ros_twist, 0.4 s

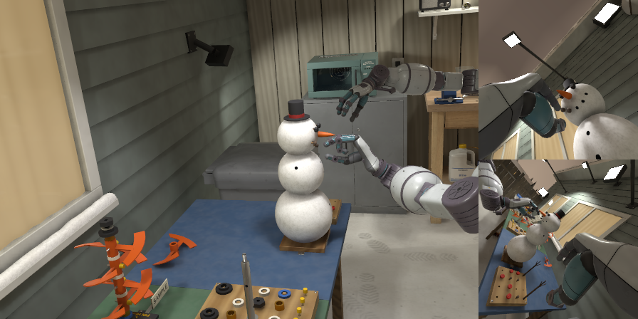R 719 -344 355, 46 32 -83, 33 80 49, 78, tips 21 9 153, 30 107 154, 6 107 154. L 734 155 358, 98 21 -1, -1 0 -100, 10, tips 22 -36 153, 23 -80 155, 9 -54 93. Base. Camera 484 1828 914, 31 -90 -32, -95 -30 -10

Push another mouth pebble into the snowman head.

right_twist: {linear: {x: 0.000, y: 0.000, z: 0.000}, angular: {x: 0.00, y: 0.00, z: 0.00}}
right_gripper: {position: 0.078}
right_thumb: {thumb_x: 0.000, thumb_y: 0.000, thumb_z: 0.000}
right_index: {index_x: 0.000, index_y: 0.000, index_z: 0.000}
right_middle: {middle_x: 0.000, middle_y: 0.000, middle_z: 0.000}
left_twist: {linear: {x: -0.016, y: -0.145, z: -0.109}, angular: {x: 0.17, y: 0.66, z: -0.18}}
left_gripper: {position: 0.010}
left_thumb: {thumb_x: 0.000, thumb_y: 0.000, thumb_z: 0.000}
left_index: {index_x: 0.000, index_y: 0.000, index_z: 0.000}
left_middle: {middle_x: 0.000, middle_y: 0.000, middle_z: 0.000}
cmd_vel: {linear: {x: 0.000, y: 0.000}, angular: {z: 0.000}}
